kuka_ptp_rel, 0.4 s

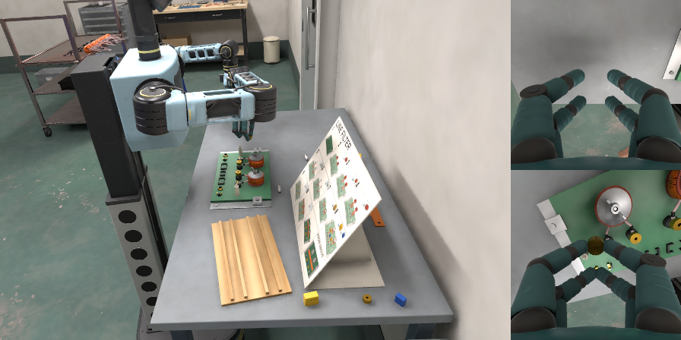R joints 84 -8 -94 92 -96 87 38, 312 133 117, 0 0 -100, -47 -88 0, 14, tips 19 -15 130, 19 15 131, -19 6 127, -19 -6 127. L joints 118 111 -117 134 -97 96 -74, 299 403 149, 0 0 -100, -16 -99 0, 25, tips 19 20 131, 19 -20 131, -19 -20 131, -19 20 131. Torso joints 748. Base. Camera 217 -1081 713, 9 85 -53, 99 -14 -6

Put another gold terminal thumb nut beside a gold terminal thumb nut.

R: PTP_REL {A1 -0.01, A2 -0.25, A3 -0.02, A4 -0.27, A5 0.02, A6 0.04, A7 -0.02}
R: GRIP(0.5)
L: PTP_REL {A1 -0.03, A2 0.15, A3 0.01, A4 -0.14, A5 -0.04, A6 -0.04, A7 -0.28}
SET_base({forward 6.2, left -65.4, turn_left 12.06})
